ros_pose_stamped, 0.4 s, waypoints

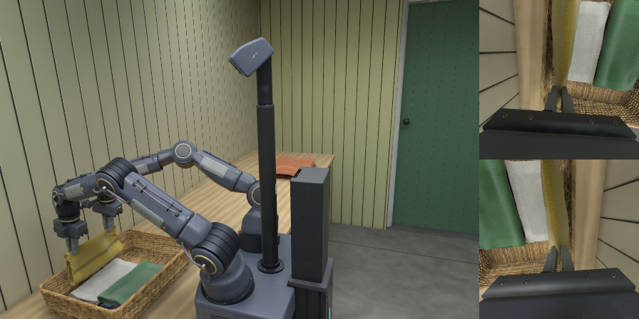R 651 -6 990, 12 0 -99, 99 0 12, 8. L 652 172 991, 11 0 -99, -99 1 -11, 8. Base. Camera -334 951 1612, 37 -89 -28, -93 -37 -5
right_pose: {position: {x: 0.6507, y: -0.0061, z: 0.9900}, orientation: {x: 0.708, y: 0.704, z: 0.041, w: 0.042}}
right_gripper: {position: 0.0081}
left_pose: {position: {x: 0.6516, y: 0.1720, z: 0.9907}, orientation: {x: -0.704, y: 0.708, z: -0.039, w: 0.041}}
left_gripper: {position: 0.0076}
base: {forward: 0.0000, left: 0.0000, turn_left: 0.000}

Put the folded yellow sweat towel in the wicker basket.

right_pose: {position: {x: 0.6525, y: -0.0062, z: 0.9339}, orientation: {x: 0.708, y: 0.704, z: 0.038, w: 0.035}}
right_gripper: {position: 0.0044}
left_pose: {position: {x: 0.6535, y: 0.1726, z: 0.9343}, orientation: {x: -0.704, y: 0.709, z: -0.037, w: 0.036}}
left_gripper: {position: 0.0042}
